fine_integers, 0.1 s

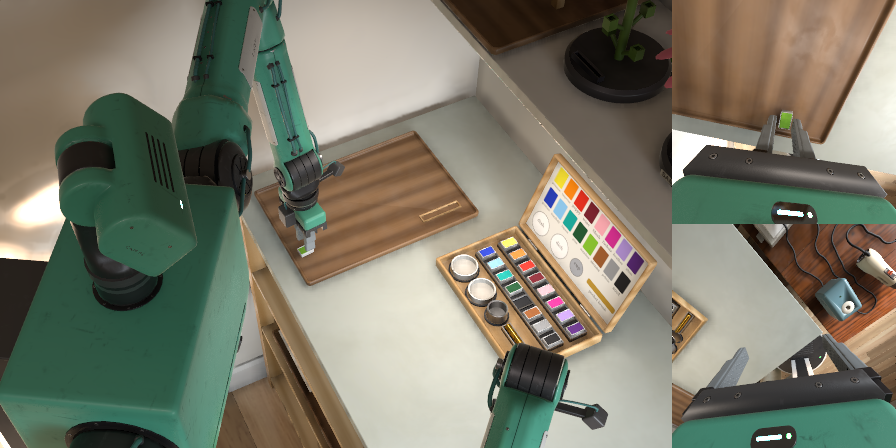R 541 51 236, 0 0 -100, 0 -100 0, 110. L 141 566 41, 1 -1 -100, 61 -79 1, 23. Camera 400 -592 1509, -11 63 -77, 99 12 -4
54090,5103,23635,31395,-2,-33,11000,14130,56649,4148,29602,10069,21,2306

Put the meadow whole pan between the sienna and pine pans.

54096,5102,23637,31397,-4,-58,11000,14008,56255,3658,29551,10195,-1,2885
